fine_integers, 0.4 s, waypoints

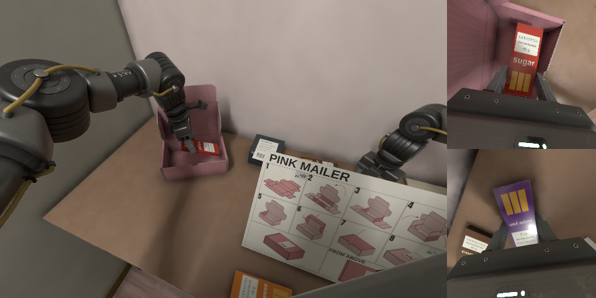R 385 -595 21, 0 1 -100, -95 -30 0, 57. L 631 -11 119, -1 -20 -98, -100 4 0, 56. Base. Camera 129 -18 594, 68 -15 -72, -22 -98 0
38463,-59485,2131,-25302,18517,22,5741,63120,-1058,11901,20691,-21538,2095,5620,0,0,0

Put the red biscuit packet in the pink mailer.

42212,-52350,7559,-23629,17782,-608,5383,63687,-1110,6585,20986,-21907,1446,5309,4,0,2
